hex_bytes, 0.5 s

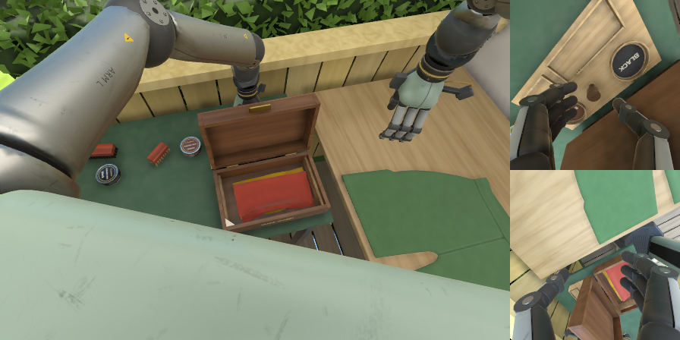R 341 495 379, 0 100 -1, -20 -1 -98, 78, tips 0 -49 145, 23 47 147, 0 47 147, -23 47 147. L -16 707 501, 4 98 -17, 81 -13 -57, 53, tips 0 36 145, 23 -35 147, 0 -34 147, -23 -35 146. Base. Head 12 64. Camera 796, 0 90 44, 100 0 0

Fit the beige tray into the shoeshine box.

8008008008008008006158008008008008008008008008008008008008057EB9DC800800800ACD8007BE80180082480180082680180082D801800800800800800
